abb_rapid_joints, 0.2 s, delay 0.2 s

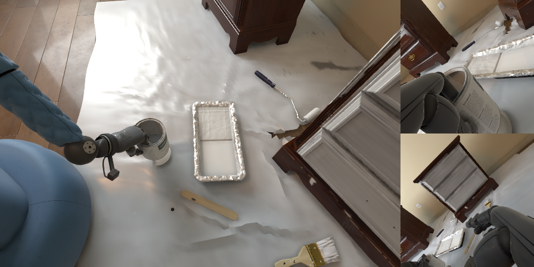R joints 52 44 -81 83 -16 39 131, 432 -79 370, -55 81 -20, 84 53 -13, 96, tips 17 -13 122, 29 106 123, 6 107 125, -18 107 121. L joints -7 17 -7 75 136 55 -49, 237 469 144, 1 15 -99, -10 -98 -15, 0, tips 17 -33 123, 24 -48 124, 6 -48 122, -13 -51 121. Torso joints 8. Camera 552 329 761, -26 43 -87, 83 56 3
T_ROB_R: MoveAbsJ [52.5,44.2,-80.8,82.6,-15.9,38.9,130.7], vmax, fine, tool0;
T_ROB_R: g_MoveTo 96.0;
T_ROB_R: Set_thumb [16.8,-12.7,121.9];
T_ROB_R: Set_index [29.1,105.9,123.5];
T_ROB_R: Set_middle [5.6,107.0,124.6];
T_ROB_R: Set_ring [-18.0,106.8,121.1];
T_ROB_L: MoveAbsJ [-6.7,17.0,-7.1,74.6,135.6,55.3,-48.9], vmax, fine, tool0;
T_ROB_L: g_MoveTo 0.0;
T_ROB_L: Set_thumb [16.9,-32.8,122.8];
T_ROB_L: Set_index [23.6,-48.2,124.2];
T_ROB_L: Set_middle [5.6,-48.1,122.3];
T_ROB_L: Set_ring [-12.9,-51.1,121.5];
Set_torso [7.5];

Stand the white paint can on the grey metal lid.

T_ROB_L: MoveAbsJ [0.3,15.3,-8.8,60.7,130.4,50.7,-42.7], vmax, fine, tool0;
T_ROB_L: Set_thumb [19.8,-61.3,111.0];
T_ROB_L: Set_index [21.6,-26.7,112.4];
T_ROB_L: Set_middle [5.6,-48.1,123.3];
T_ROB_L: Set_ring [-12.9,-43.1,117.5];
